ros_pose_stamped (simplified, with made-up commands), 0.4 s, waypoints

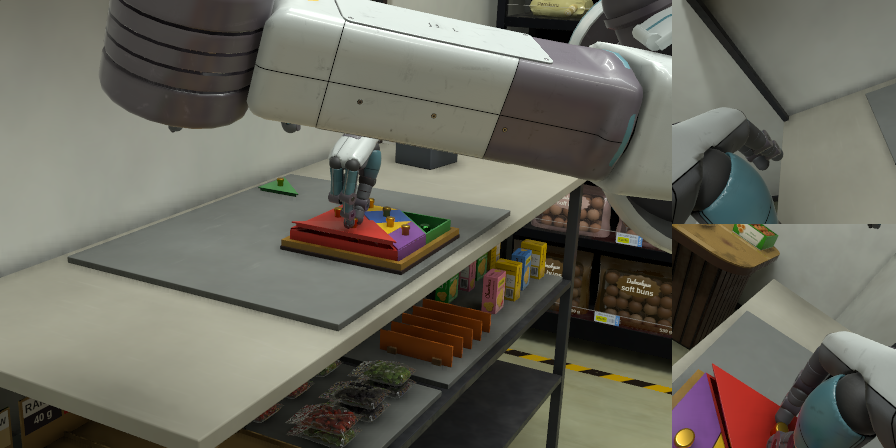R 503 -469 84, 3 7 -100, 37 92 8, 2, tips 22 42 154, 24 73 155, 9 55 79. L 597 -63 325, 0 0 -100, -100 0 0, 119, tips 22 14 152, 30 -130 154, 6 -130 154. Camera 280 1070 549, 15 -94 -30, -99 -17 2
right_pose: {position: {x: 0.5025, y: -0.4687, z: 0.0840}, orientation: {x: 0.190, y: 0.981, z: 0.039, w: 0.006}}
right_gripper: {position: 0.0020}
right_thumb: {thumb_x: 0.0222, thumb_y: 0.0416, thumb_z: 0.1536}
right_index: {index_x: 0.0242, index_y: 0.0727, index_z: 0.1555}
right_middle: {middle_x: 0.0090, middle_y: 0.0553, middle_z: 0.0787}
left_pose: {position: {x: 0.5969, y: -0.0629, z: 0.3252}, orientation: {x: 0.707, y: -0.707, z: -0.001, w: 0.002}}
left_gripper: {position: 0.1190}
left_thumb: {thumb_x: 0.0215, thumb_y: 0.0136, thumb_z: 0.1519}
left_index: {index_x: 0.0299, index_y: -0.1296, index_z: 0.1536}
left_middle: {middle_x: 0.0058, middle_y: -0.1302, middle_z: 0.1545}

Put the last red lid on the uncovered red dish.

right_pose: {position: {x: 0.5018, y: -0.4710, z: 0.0787}, orientation: {x: 0.186, y: 0.982, z: 0.039, w: 0.006}}
right_gripper: {position: 0.0000}
right_thumb: {thumb_x: 0.0234, thumb_y: 0.0503, thumb_z: 0.1515}
right_index: {index_x: 0.0258, index_y: 0.0636, index_z: 0.1525}
right_middle: {middle_x: 0.0090, middle_y: 0.0554, middle_z: 0.0787}
left_pose: {position: {x: 0.5969, y: -0.0628, z: 0.3252}, orientation: {x: 0.707, y: -0.707, z: -0.001, w: 0.002}}
